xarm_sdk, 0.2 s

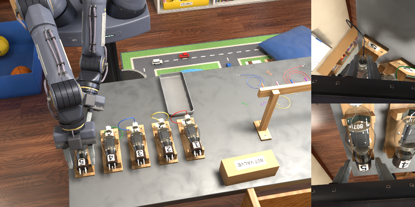R 748 -81 860, 34 1 -94, 0 100 1, 53. L 625 -81 847, 82 -29 -50, 0 87 -50, 17. Camera 1323 52 1768, -64 10 -77, 17 99 -1
right.set_servo_cartesian([747.7, -81.1, 859.6, 179.6, 19.7, 179.6])
right.set_gripper_position(409)
left.set_servo_cartesian([625.3, -81.0, 847.4, -135.2, 45.1, -145.0])
left.set_gripper_position(131)

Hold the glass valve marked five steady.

right.set_servo_cartesian([747.2, -81.1, 859.7, 180.0, 19.9, 179.7])
left.set_servo_cartesian([624.7, -81.4, 847.2, -135.3, 45.0, -145.0])
left.set_gripper_position(263)
